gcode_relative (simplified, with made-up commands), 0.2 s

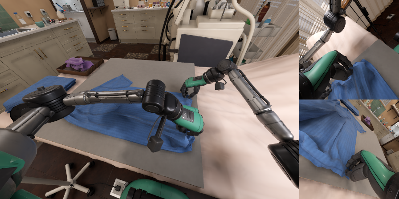R 613 -61 799, 1 4 -100, 15 99 4, 6, tips 15 38 123, 21 59 125, 4 59 125, -13 54 122, -27 56 109. L 369 -46 853, 21 -3 -98, -1 100 -3, 1, tips 16 -41 123, 21 -57 125, 4 -58 125, -13 -53 121, -28 -55 109. Base. Head 15 35. Camera 178 23 1214, 65 21 -73, 25 -97 -6

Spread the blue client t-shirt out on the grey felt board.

T1 G91 G1 X0.0 Y0.0 Z0.0 A0.0 B0.0 C0.0 S10.7
T2 G91 G1 X-8.0 Y-0.4 Z2.7 A0.0 B0.0 C0.0 S0.0
